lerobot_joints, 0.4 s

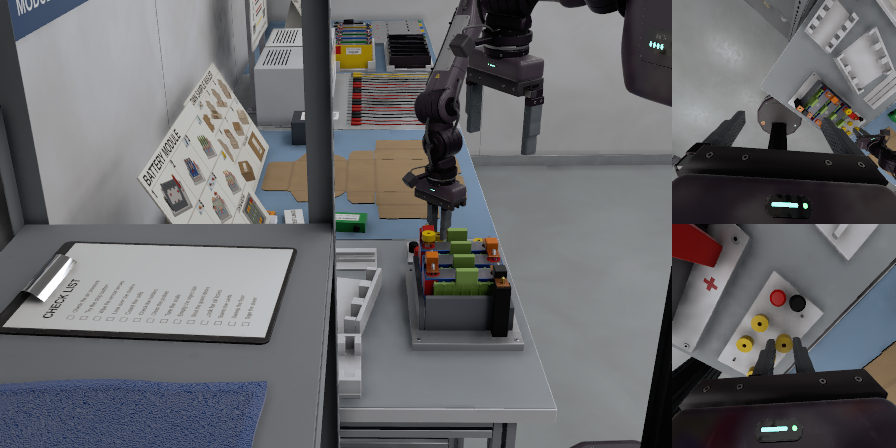R joints 48 82 -100 101 -38 -14 -87, 280 -434 48, 0 0 -100, 17 -99 0, 24. L joints 121 5 -112 79 -78 34 161, 512 -6 439, 0 0 -100, 0 -100 0, 110. Torso joints 916. Base. Camera 1296 849 829, -46 -78 -42, -86 51 -2
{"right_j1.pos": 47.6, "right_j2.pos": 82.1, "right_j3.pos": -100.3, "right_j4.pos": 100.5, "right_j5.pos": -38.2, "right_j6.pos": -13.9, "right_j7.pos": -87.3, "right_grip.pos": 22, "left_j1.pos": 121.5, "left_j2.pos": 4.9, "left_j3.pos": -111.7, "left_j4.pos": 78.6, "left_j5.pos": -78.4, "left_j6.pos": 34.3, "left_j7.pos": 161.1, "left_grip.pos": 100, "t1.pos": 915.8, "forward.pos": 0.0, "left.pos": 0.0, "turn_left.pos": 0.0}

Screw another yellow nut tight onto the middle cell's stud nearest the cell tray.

{"right_j1.pos": 56.2, "right_j2.pos": 84.5, "right_j3.pos": -92.1, "right_j4.pos": 112.3, "right_j5.pos": -57.1, "right_j6.pos": -16.3, "right_j7.pos": -97.3, "right_grip.pos": 14, "left_j1.pos": 121.4, "left_j2.pos": 4.9, "left_j3.pos": -111.8, "left_j4.pos": 78.4, "left_j5.pos": -78.4, "left_j6.pos": 34.3, "left_j7.pos": 160.9, "left_grip.pos": 100, "t1.pos": 915.8, "forward.pos": 0.0, "left.pos": 0.0, "turn_left.pos": 0.0}
